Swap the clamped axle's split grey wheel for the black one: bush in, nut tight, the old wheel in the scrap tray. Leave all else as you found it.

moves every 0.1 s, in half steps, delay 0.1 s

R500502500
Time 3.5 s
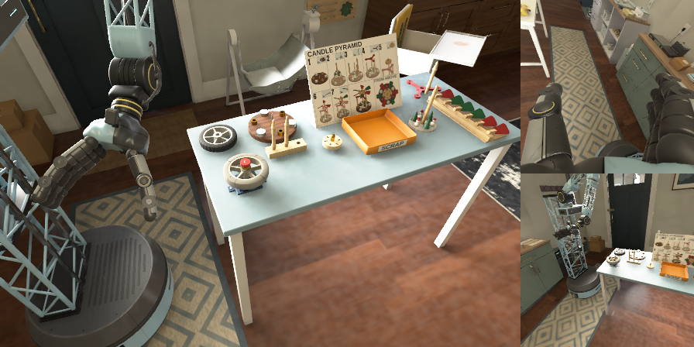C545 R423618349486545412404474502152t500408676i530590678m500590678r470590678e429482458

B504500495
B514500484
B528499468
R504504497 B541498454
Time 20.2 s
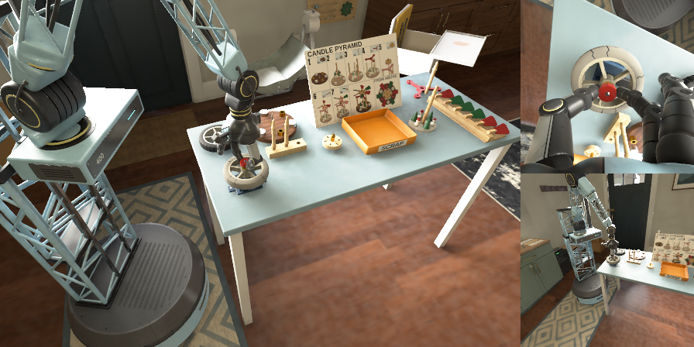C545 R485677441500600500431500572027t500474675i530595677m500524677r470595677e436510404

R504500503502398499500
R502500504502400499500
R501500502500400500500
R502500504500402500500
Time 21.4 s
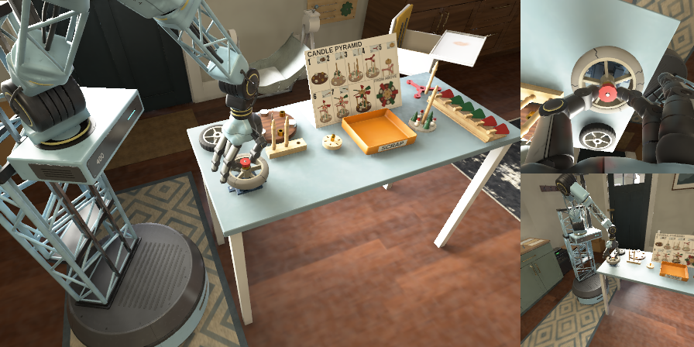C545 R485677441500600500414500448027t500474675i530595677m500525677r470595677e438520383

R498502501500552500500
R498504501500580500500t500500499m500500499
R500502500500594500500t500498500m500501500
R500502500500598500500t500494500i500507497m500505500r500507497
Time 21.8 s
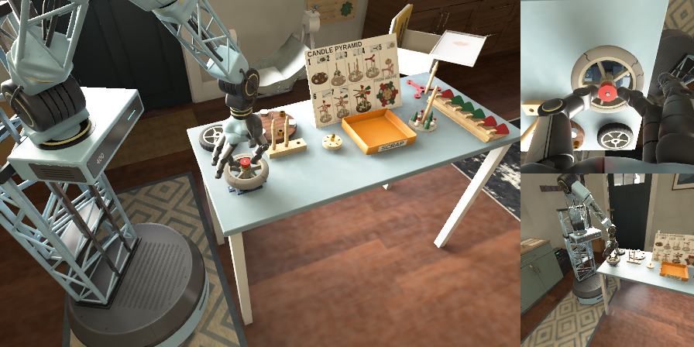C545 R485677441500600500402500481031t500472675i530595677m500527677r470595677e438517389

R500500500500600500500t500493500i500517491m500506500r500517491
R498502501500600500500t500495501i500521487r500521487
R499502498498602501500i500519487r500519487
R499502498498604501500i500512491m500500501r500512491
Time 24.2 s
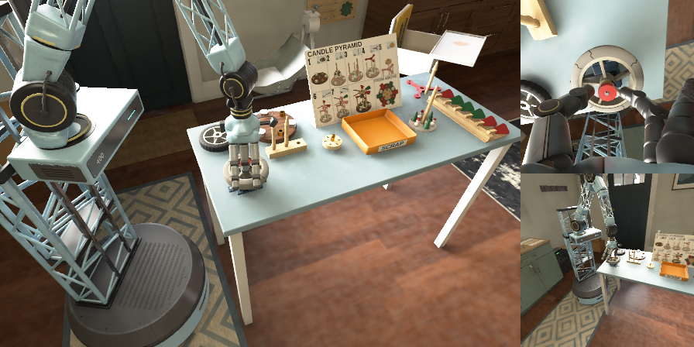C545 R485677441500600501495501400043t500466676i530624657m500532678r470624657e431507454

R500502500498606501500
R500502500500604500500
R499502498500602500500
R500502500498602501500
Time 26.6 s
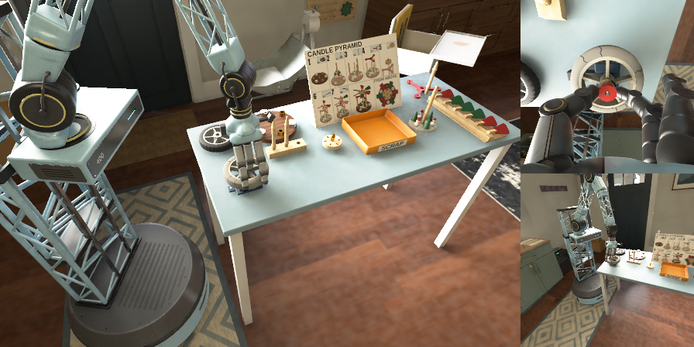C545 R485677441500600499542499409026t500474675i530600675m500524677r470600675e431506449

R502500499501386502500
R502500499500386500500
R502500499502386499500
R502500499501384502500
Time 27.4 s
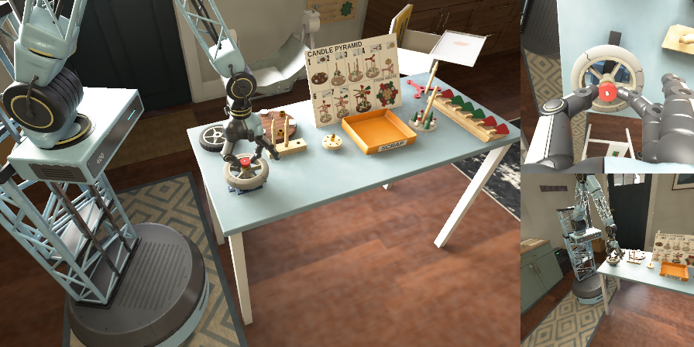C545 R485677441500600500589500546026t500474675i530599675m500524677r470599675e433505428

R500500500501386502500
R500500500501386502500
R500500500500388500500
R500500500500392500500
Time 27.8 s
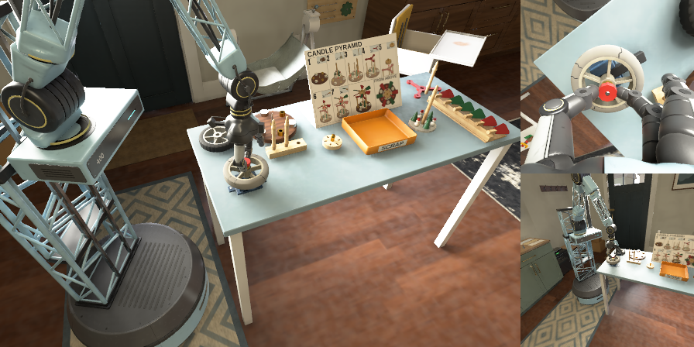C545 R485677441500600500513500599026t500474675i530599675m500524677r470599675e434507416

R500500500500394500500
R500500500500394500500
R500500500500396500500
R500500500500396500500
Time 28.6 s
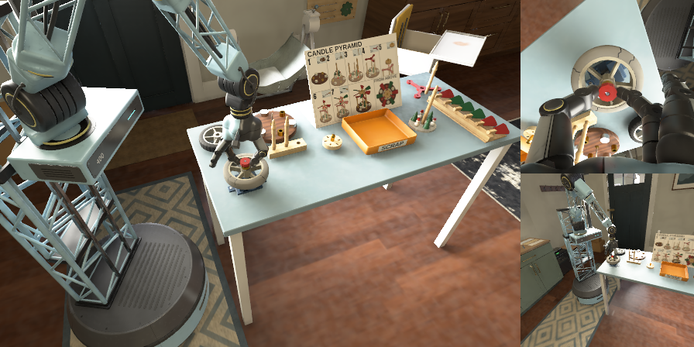C545 R485677441500600500402500522026t500474675i530599675m500524677r470599675e437514394

hold
hold
hold
hold
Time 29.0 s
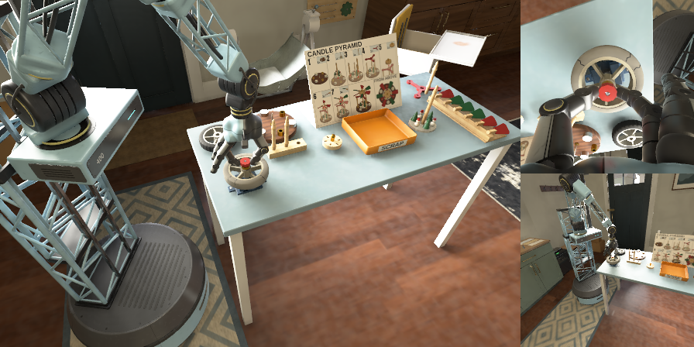C545 R485677441500600500400500496026t500474675i530599675m500524677r470599675e437515391

hold
R500498500
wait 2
R500498500502498499500t500518493m500472489
R500500500t500506498m500490497
R500500500499506498500t500499500m500500501
R500500500499520498500m500501500
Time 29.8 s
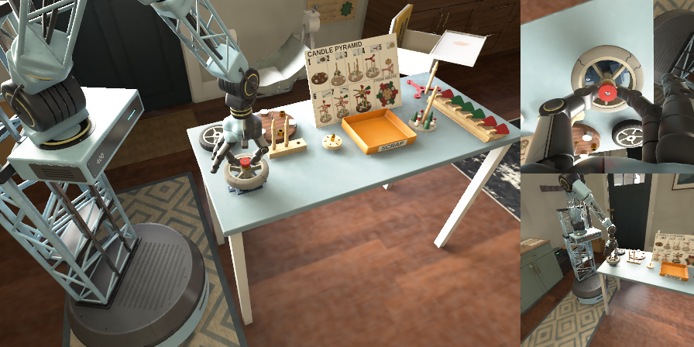C545 R485677441500600501400500495027t500474675i530599675m500525678r470599675e437515390

R500500500500552500500t500499500
R499502498500582500500m500500499
R498502501500598500500t500497500m500502499
R499502503500604500500t500493500i500508495m500505499r500508495
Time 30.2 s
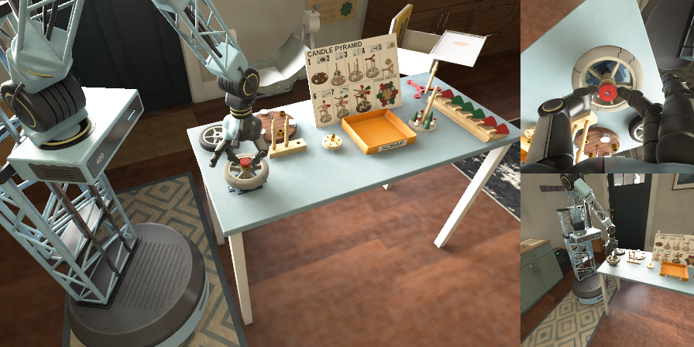C545 R485676441500600500405500531032t500472675i530599675m500527678r470599675e436512397

R500502500500606500500t500492500i500514491m500505500r500514491
R499500498500606500500t500495500i500519487r500519487
R499500498500606500500i500515489r500515489
R500502500500606500500i500512491r500512491
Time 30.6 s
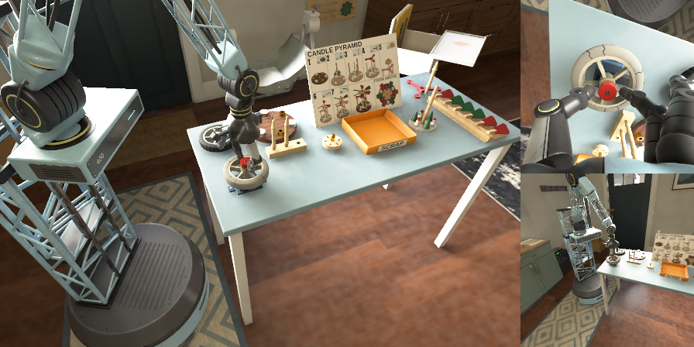C545 R485676441500600500455500589043t500465675i530612667m500532678r470612667e435508408

R500502500498608501500i500507494r500507494
R500502500498610501500i500504496r500504496
R500500500500610500500i500501499r500501499
R500502500500610500500
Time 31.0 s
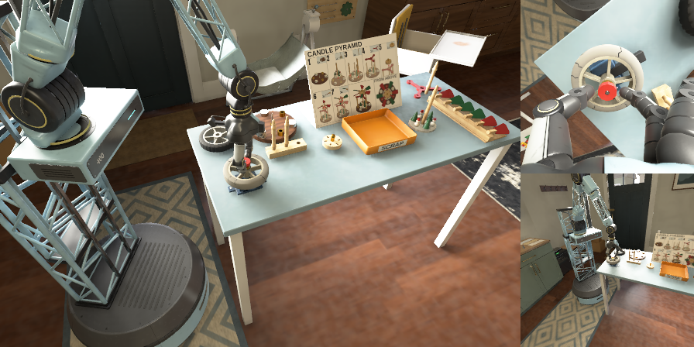C545 R485676441500600500534500594044t500465675i530622660m500532678r470622660e434506419

R500502500500612500500i500503497r500503497
R498502501500614500500i500504496r500504496
R500502500500614500500i500504496r500504496
R500502500498614501500
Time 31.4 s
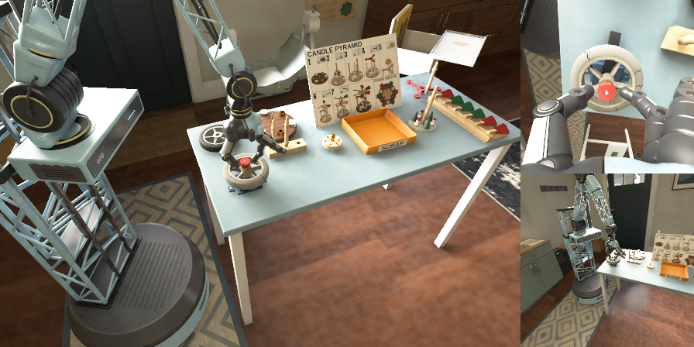C545 R485676441500600501593500537044t500465675i530621661m500532678r470621661e433505429

R500502500498616501500
R498502501500616500500
R500502500499614498500
R500502500497614499500
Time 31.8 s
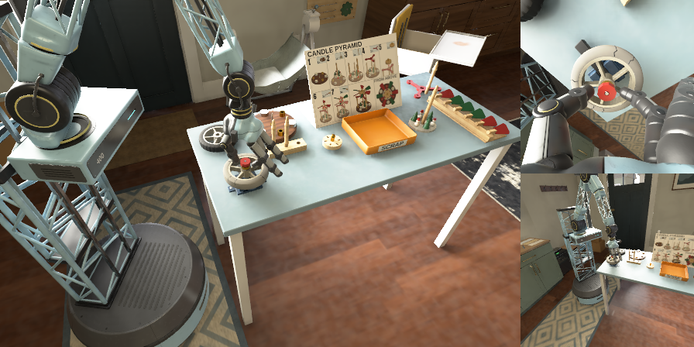C545 R485676441500600501588500453044t500465675i530621660m500532678r470621660e432505440

R501502502498614501500
R500502500500612500500
R499502498500610500500
R498502501499608498500
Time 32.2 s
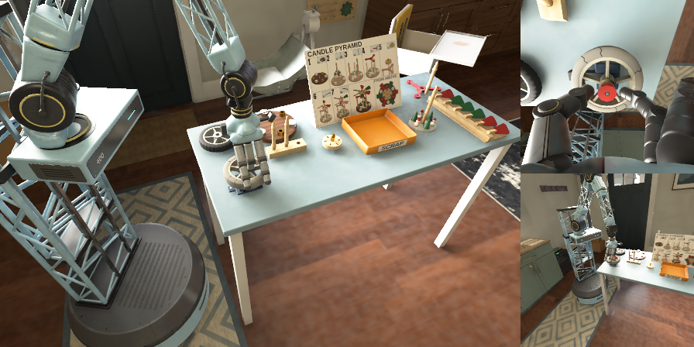C545 R485676441500600501522501402044t500465675i530621660m500532678r470621660e431506451

R501502502497608499500
R500502500498606501500
R500502500500604500500
R499504498500604500500
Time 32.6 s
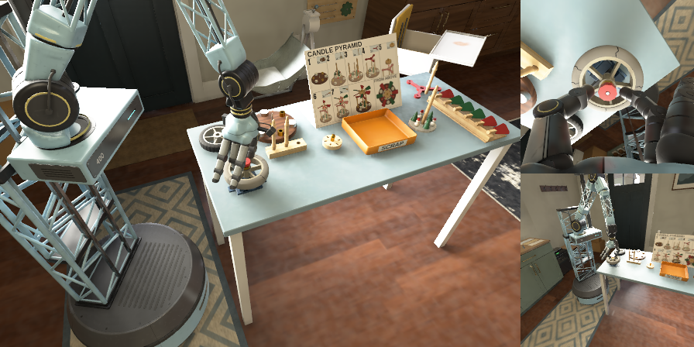C545 R485676441500600500444500417044t500465675i530621660m500532678r470621660e430508462

R499502498498604501500
R500502500498590501500t500503500i500503497m500497500r500503497
R501502502499564498500t500506500m500494500
R499502498499536498500t500509500m500491500
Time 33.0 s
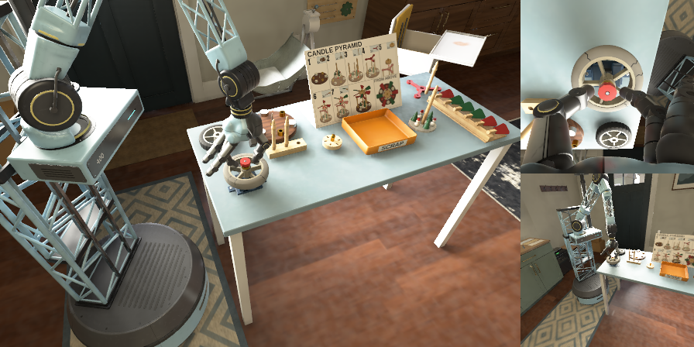C545 R485676441500600500403500477043t500465675i530621660m500532678r470621660e429512473

Rt500502500m500497500
R500504500500500500500t500510497i500502499m500484495r500502498
R502502499500494500500t500519493i500498501m500469487r500498501
R502502499500472500500t500527489i500494504m500458479r500495504
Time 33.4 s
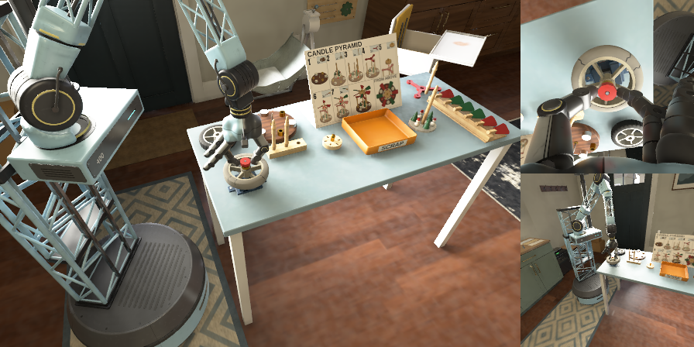C545 R485676441501600500400501493030t500472675i530621661m500525677r470620661e428513475

R503502501500432500500i500492506m500460479r500494505
R500500500500404500500t500527489i500492506m500458479r500496503
R500500500500394500500i500492505r500497502
R500500500500394500500i500492505r500497502
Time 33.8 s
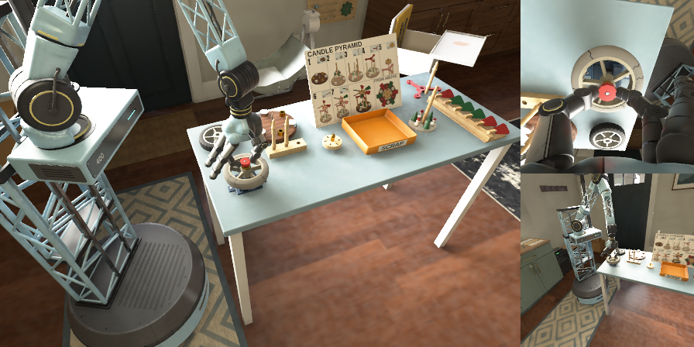C545 R485676441500600500412500453026t500474674i530613666m500524677r470612668e429510469

R500500500501392502500i500492505r500497502
R500500500501392502500i500492505r500497502
R500500500502392499500i500492505r500497502
R500500500502392499500
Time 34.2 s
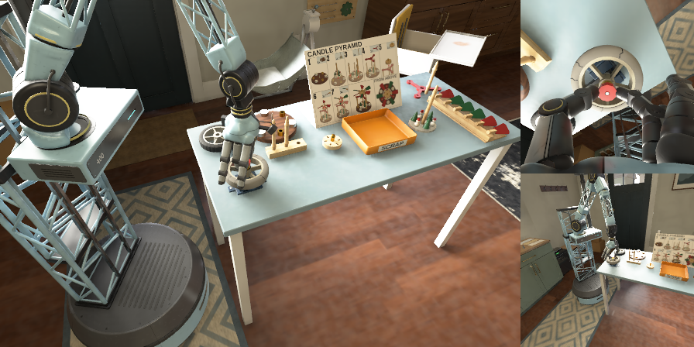C545 R485676441500600499473499404026t500474674i530604672m500524677r470608670e430507458

R500500500502388499500
R500500500501386502500
R500500500501386502500t500526490m500460480
R500500500501386502500
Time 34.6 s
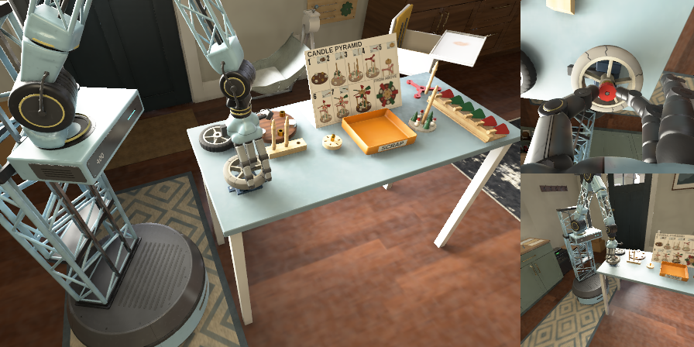C545 R485676441500600500554500416026t500474674i530598675m500524677r470606671e431505447

R500500500502386499500
R500502500502386499500
R500502500501386502500
R500502500501386502500t500525490m500461481
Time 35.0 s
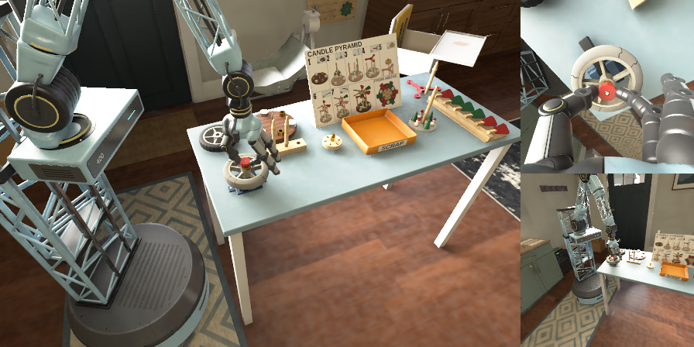C545 R485676441501600500599499485026t500474675i530598675m500524677r470606671e432505437

R500502500501386502500
R500502500500388500500
R500502500500388500500t500524490m500462482
R500500500501386502500
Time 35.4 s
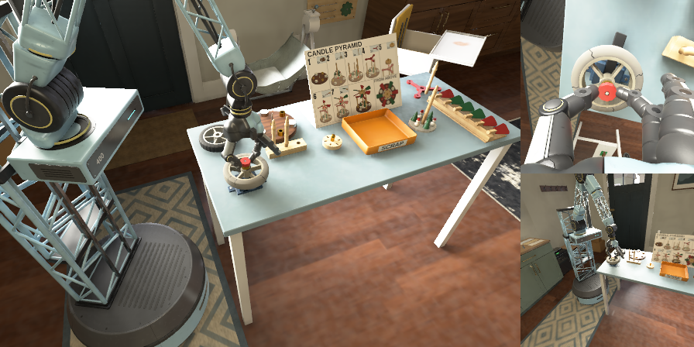C545 R485676441500600500576500565026t500474675i530598675m500523677r470606671e433505427

R502502499501388502500
R500502500500390500500
R500500500502392499500
R500502500501392502500
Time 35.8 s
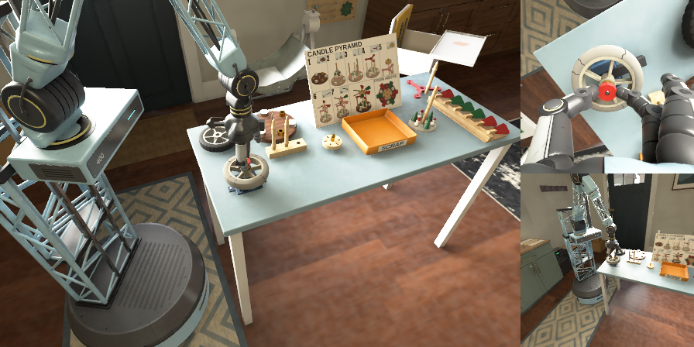C545 R485676441500600500502500600026t500474675i530598675m500523677r470606671e434507416

R502502499500392500500
R500502500500394500500
R500502500500398500500
R500502500500400500500
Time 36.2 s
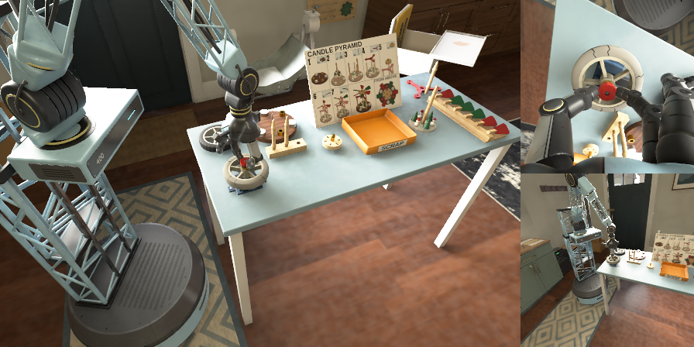C545 R485676441500600500429500570026t500474675i530598675m500523677r470606671e435510404

R500502500500400500500
R500502500500400500500
R500502500500406500500
R500502500500438500500
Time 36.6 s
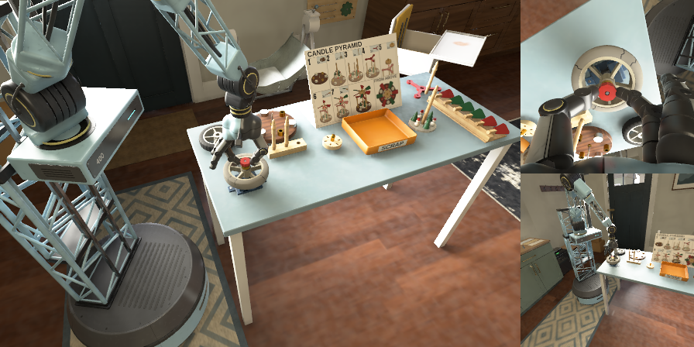C545 R485676441500600500400500503026t500474675i530598675m500524677r470606671e436514393

hold
hold
hold
hold
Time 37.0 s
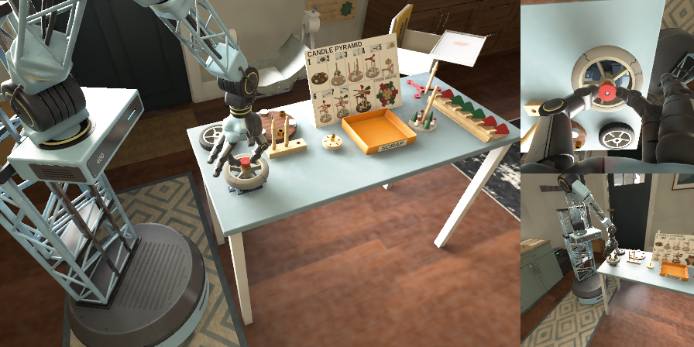C545 R485676441500600500403500475026t500474675i530598675m500524677r470606671e437516389

hold
hold
R500504500
Rm500463482
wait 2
R500504500500498500500t500513495m500478492
Rt500501500m500498500
